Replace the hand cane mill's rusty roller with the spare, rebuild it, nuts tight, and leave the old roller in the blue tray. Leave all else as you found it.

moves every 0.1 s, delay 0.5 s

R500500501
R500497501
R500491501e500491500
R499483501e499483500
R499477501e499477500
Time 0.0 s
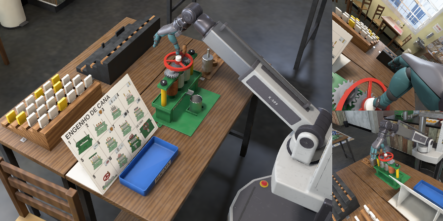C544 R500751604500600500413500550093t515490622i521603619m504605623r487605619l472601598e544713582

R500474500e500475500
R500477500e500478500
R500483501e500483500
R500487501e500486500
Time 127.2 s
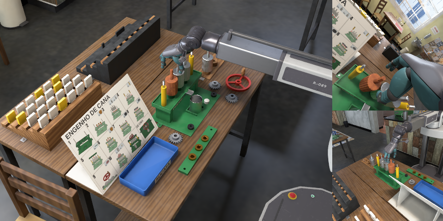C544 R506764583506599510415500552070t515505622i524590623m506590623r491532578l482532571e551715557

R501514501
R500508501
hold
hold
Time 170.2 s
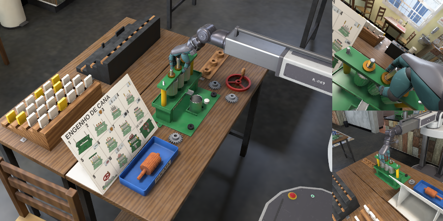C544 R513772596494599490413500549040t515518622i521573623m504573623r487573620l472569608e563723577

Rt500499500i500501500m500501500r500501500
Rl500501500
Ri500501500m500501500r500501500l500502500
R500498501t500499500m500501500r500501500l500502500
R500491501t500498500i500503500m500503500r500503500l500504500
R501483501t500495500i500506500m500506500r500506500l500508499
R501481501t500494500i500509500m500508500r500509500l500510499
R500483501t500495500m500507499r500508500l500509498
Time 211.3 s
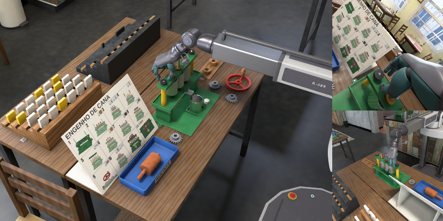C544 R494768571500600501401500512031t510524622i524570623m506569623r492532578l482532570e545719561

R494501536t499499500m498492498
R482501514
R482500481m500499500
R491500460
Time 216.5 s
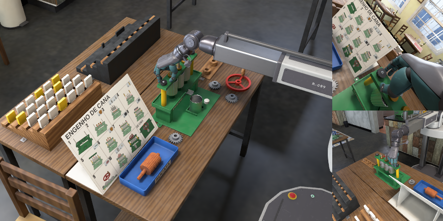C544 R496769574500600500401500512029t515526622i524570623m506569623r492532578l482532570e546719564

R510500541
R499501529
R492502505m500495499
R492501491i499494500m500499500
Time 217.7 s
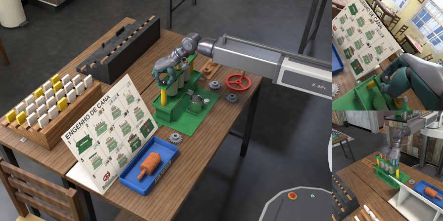C544 R497769569500600501401500512029t515526622i524569623m506570623r492532578l482532570e548720559

Rt500501500i500497500m500495500
Ri500499500m500495500
R500501501t501508498i499494499m500497499r500499499
Rt502519494i498489498m500494497r500499496l501500498
Rt503528489i498485496m499489494l501499496
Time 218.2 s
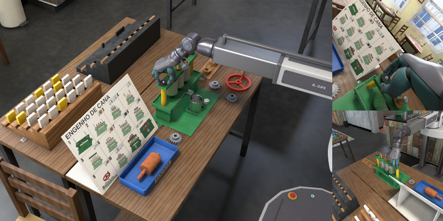C544 R497769569500600501401500512024t514527623i524566623m506566623r492532578l482532570e548720559

Rt504528488i498485496m499488494r500499496l502499496
Rt504528489r500499496l502499496
Rt504527489i497485496r500499496l501500496
Rr500499496l501499496
Rr500499496l501499496
Rr500499496l501500497
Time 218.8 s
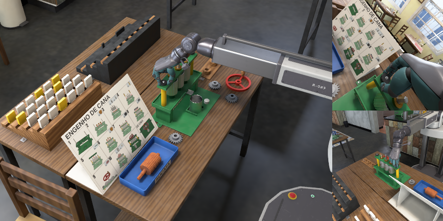C544 R497769569500600501401500512021t514528622i524564623m506564622r492531575l483531567e548720559

R500500501500505500500r500499496l500500498
R500500501500513500500r500499496l500500498
R500500501500522500500
R500500502500526500500r500500496l500501499
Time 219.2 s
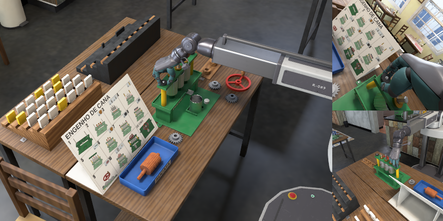C544 R497769569500600501401500512020t514529622i524564623m506564622r492529571l484530561e548720559

R500500502500518500500
Rt510526490l500501499
R500500501501501500500
Rt512526490i497485496r499501498
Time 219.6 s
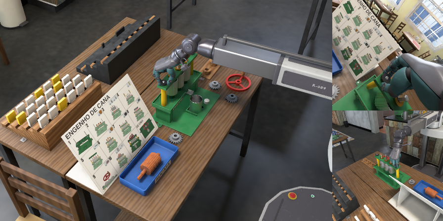C544 R497769568500600500403500526020t512529622i524564623m506564622r492528567l484530558e548720554

hold
R500500501500502500500
R500500501500510500500
R500500501500518500500t513527489i496484496m500489496
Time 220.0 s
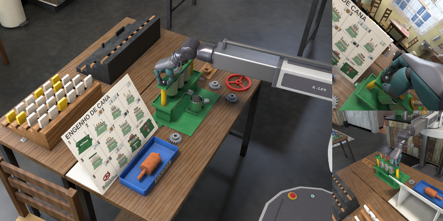C544 R497769569500600500411500545019t509530622i525564623m506564622r492528565l483531557e547720550

R500500501500523500500
R500500501500522500500
R500499501500514500500t516527489
hold
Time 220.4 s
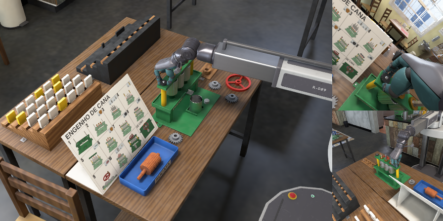C544 R497769569500600501412500548019t510530622i525564623m506563622r492529564l483531556e546720549

Rt517528489
R500500500
Rt517528488
hold
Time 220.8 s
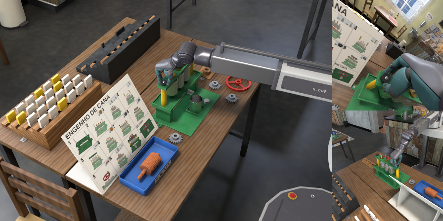C544 R497769569500600501431500572019t508529622i525563623m506563622r492529564l483531556e543720544

Rt510515496i498492498m500495498r500500499
R500499500t499500500i500499500m500501500r500500501
Rt500499500i500501500r499500500
Rr500500499
Rt502499500i500501500m500500499r500500499
Ri500501500m500501500
R500494501t502495500i499505500m500505500r500500501l500500501
R501483501t504493499i499510499m500510500r500500503l500500502
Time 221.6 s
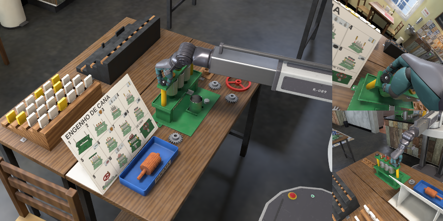C544 R497769569500600501431500573022t508528622i525564623m506565623r492529565l483531556e543720543

R506476503t505491500i499511499m500512500r500499506l500500507
R515475508500499500500t504494500r499502509l500501511
R524478512500498500500m500503500l500500506
R530483514500497500500t501500500i500501500r500502505
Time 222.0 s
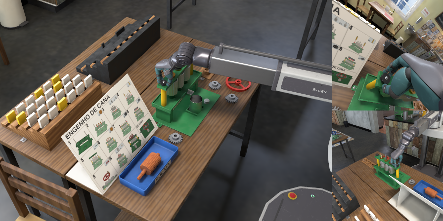C544 R497767569500600501432500573029t510524622i524568624m506568622r492529565l483531557e543719543

R529488513500497500500r500501503l500501502
R525494511499498500500r500501503l500501506
R523498510499498500500
R525499512500497499500l500501502
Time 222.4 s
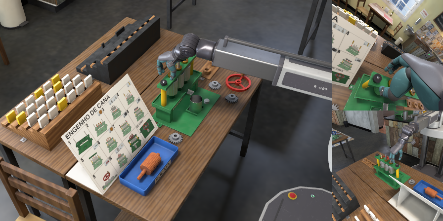C544 R505757572500600501430499572045t514518622i524577622m506578622r491530575l482531565e549710545

R525501512l500501501
R520503510500498500500
R520509509500498500500
R527516512500498500500l500500501
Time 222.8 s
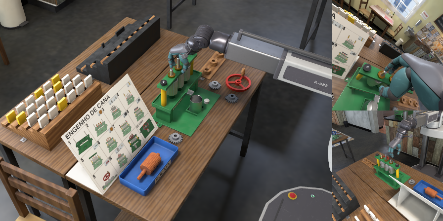C544 R515754576499600500428500569045t515518622i524577623m506578622r491532578l482532569e561707550

R533524515500497500500
R535532516500497500500
R536536516500497500500
R536537516500496499500
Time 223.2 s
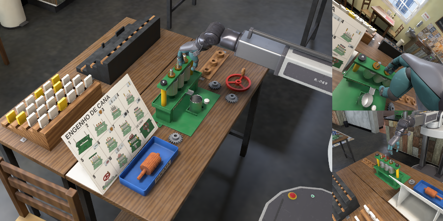C544 R526757581500600501425500566045t515518622i524577623m506578622r491532579l482532570e570709553

R535537516500496499500
R535538516500497500500
R536538516500497500500
R536537516500497500500
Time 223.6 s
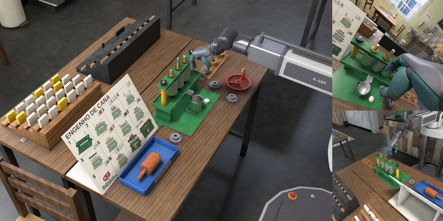C544 R540769587499600501422499563045t515518622i524577623m506578622r491532579l482532570e585720559

R536537516500497500500
R535537515500497499500
R535537515500497499500
R533535515500497499500
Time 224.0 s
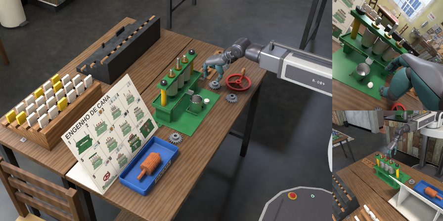C544 R558788594499600500418499558045t515518622i524577623m506578622r491532579l482532570e600734564

R529530513500497500500
R521522510500498500500
R512513506
hold
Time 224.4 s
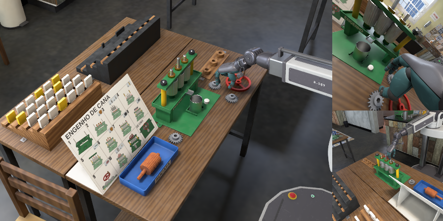C544 R574805601500600500416500554045t515518622i524577623m506578622r491532579l482532570e614747570

R500501500
hold
hold
hold
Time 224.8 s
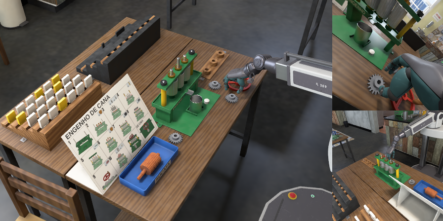C544 R582813604499600500414499552045t515518622i524577623m506578622r491532579l482532570e622755574

R498510499
R498519498499500499500
R498520499
R499516500
R499509500
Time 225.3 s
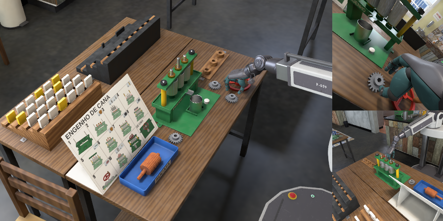C544 R582813604500600500414500552045t515518622i524577623m506578622r491532579l482532570e622755574

R500503500
hold
hold
Rt500501500i500499500m500499500
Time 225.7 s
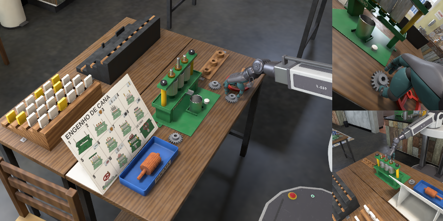C544 R581821603501600499414501552045t515518622i524577623m506578622r491532579l482532570e621762574

Rt500504500i500495500m500496500
hold
Rt500504500m500496500
Rt500504500i500497500m500496500
Ri500497500m500496500
Rt500504500m500496500
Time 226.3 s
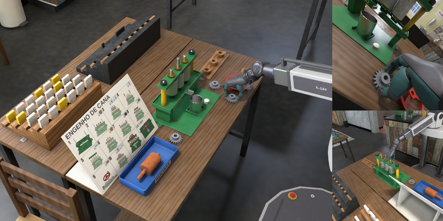C544 R581822603500600499414501552044t515519622i524577623m506577622r491532579l482532570e621762574

Rt500504500i500497500m500496500
Rt500504500m500496500
Rt500504500i500498500m500496500
Rt500499500i500497500m500501500
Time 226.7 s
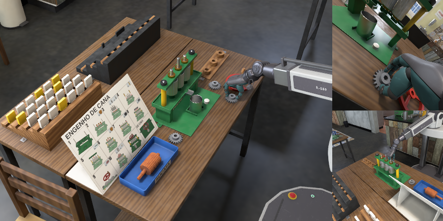C544 R581822603500600499414501552033t515523622i524572623m506572622r491532579l482532570e621762574

hold
Rt500502499i500502500m500499499
Rt501512497i499497500m500494499r500499497l500500499
Rt502520494i499493498m500490497r500499496l501499496
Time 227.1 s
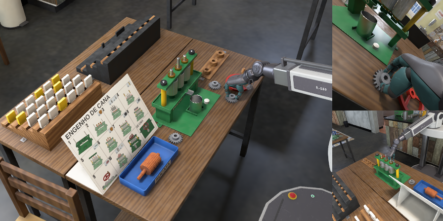C544 R581821603500600499414501552027t515526622i524568623m506568623r491532579l482532570e621762574

Rt502515496i499494499m500492498l502499496
Rt502516495i499493498m500491497r500499496l502499496
Rt502517495r500499496l501500496
Rt502517494i499492498r500499496l501499496
Rm500491497r500499496l501499496
Rt501517494r500499496l501500496
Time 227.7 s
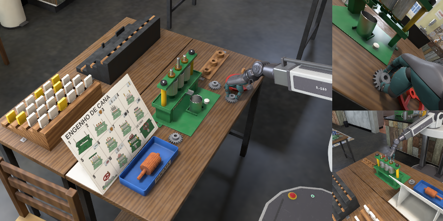C544 R581822603500600499414501552023t515529622i524568623m506566623r491531576l483531567e621762574

R499499501
R499493501m499490497r500499496l500500498
R500487500r500499496l500500498
R500485500r500500496
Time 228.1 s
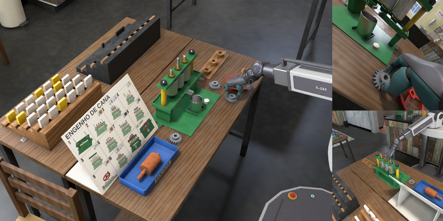C544 R581822603501600499414501552023t515529622i524568622m506566623r492530572l484530562e621762574

R499486501t501518494i499491498m500490496r500500496
R499492501t502520492i498490498m500489495
R500497500t502523491i498488498m500488495r500500497
Rt502524491m500487495
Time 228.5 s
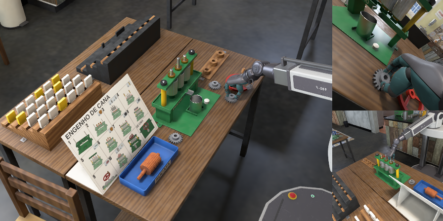C544 R581820603501600499414501552023t515530622i524568622m506566623r492529568l484531558e621760574

Rt502523491i499488497
hold
hold
R493491500500499500500
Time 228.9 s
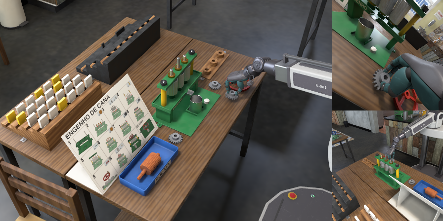C544 R581815603501600499414501552022t515530622i524568623m506565623r492528565l483531557e622757574

R485481499
R478470498500498500500
R472463497
R469460497500498500500
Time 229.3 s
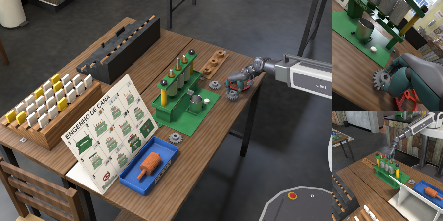C544 R581815603501600499414501552022t515530622i524567623m506565623r492528565l483531556e622757574

R468459497500497500500
R468458497500497501500
R469458497500498501500
R469458497500498500500
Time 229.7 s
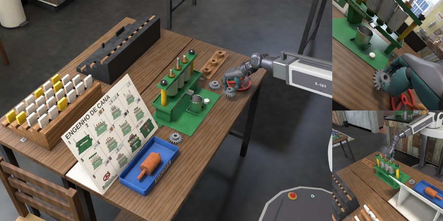C544 R572803602501600500413501550022t515530622i524567623m506565623r492528565l483531556e614747574

R468458498500498500500
R468458497500497501500
R469458497
R469459497500498500500
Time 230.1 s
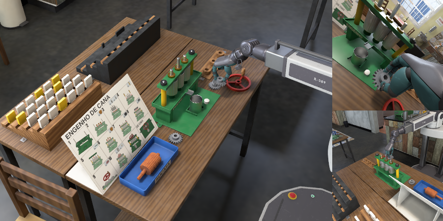C544 R559785601501600500411500547022t515530622i524567623m506565623r492528565l483531556e603733574

R468459497499497500500
R465461497
R463466497500497501500
R459479496
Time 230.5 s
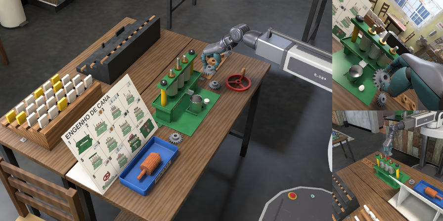C544 R546769600501600500410500544022t515530622i524567623m506565623r492528565l483531556e590717575

R458492496500497500500
R465499497500497500500
R476503498500498501500
R489502499
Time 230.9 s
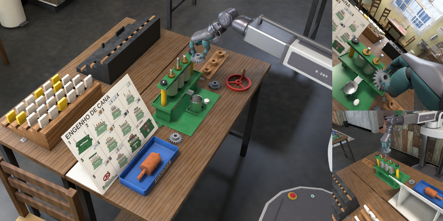C544 R532751598501600500409501541022t515530622i524567623m506565623r492528565l483531556e576703576

hold
hold
hold
hold
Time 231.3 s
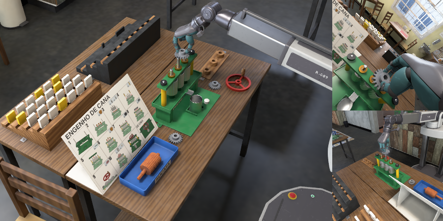C544 R515748596501600500407501536022t515530622i524567623m506565623r492528565l483531556e562702576

R501503502500501499500
R501507502501502499500
R501510501
R501510501
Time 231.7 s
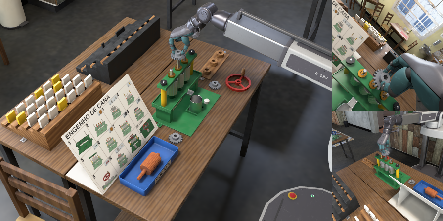C544 R514749596500600500407500536022t515530622i524567623m506565623r492528565l483531556e562702576

R500506501
hold
hold
hold
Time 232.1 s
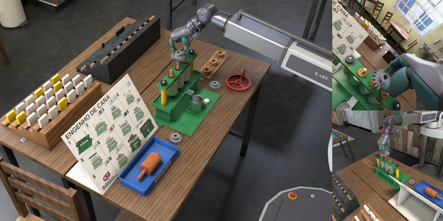C544 R514752596501600501407501538022t515530622i524567623m506565623r492528565l483531556e561704576

hold
R500505500500500499500
R500512500501500499500
R500516500
